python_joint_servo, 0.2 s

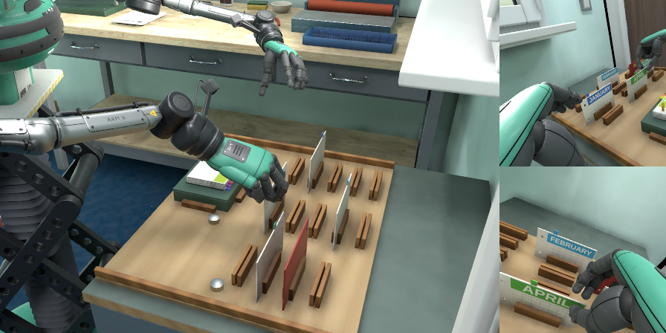R joints 46 70 -67 116 17 -53 100, 513 -267 100, 29 23 -93, 88 -45 16, 14, tips 15 32 124, 23 61 125, 6 61 125, -10 40 66, -21 39 60. L joints 62 39 -67 57 141 -60 -64, 573 129 137, -14 -61 -78, -55 71 -45, 96, tips 15 12 123, 21 -106 124, 4 -106 125, -13 -107 122, -28 -104 102. Torso joints 324. Base. Camera 446 -974 580, 5 86 -52, 100 -6 0
right.servo_j([0.804, 1.226, -1.175, 2.032, 0.305, -0.922, 1.750])
right.gripper.move(0.014)
right.move_thumb(0.015, 0.032, 0.124)
right.move_index(0.023, 0.061, 0.125)
right.move_middle(0.006, 0.061, 0.125)
right.move_ring(-0.010, 0.040, 0.066)
right.move_little(-0.021, 0.039, 0.060)
left.servo_j([1.080, 0.678, -1.174, 0.990, 2.467, -1.041, -1.109])
left.gripper.move(0.096)
left.move_thumb(0.015, 0.012, 0.123)
left.move_index(0.021, -0.106, 0.124)
left.move_middle(0.004, -0.106, 0.125)
left.move_ring(-0.013, -0.107, 0.122)
left.move_little(-0.028, -0.104, 0.102)
torso.move(0.324)
base.move(0.000, 0.000, 0.000)

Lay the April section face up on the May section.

right.servo_j([0.779, 1.208, -1.182, 2.005, 0.265, -0.904, 1.773])
right.move_thumb(0.015, 0.033, 0.124)
right.move_index(0.023, 0.060, 0.125)
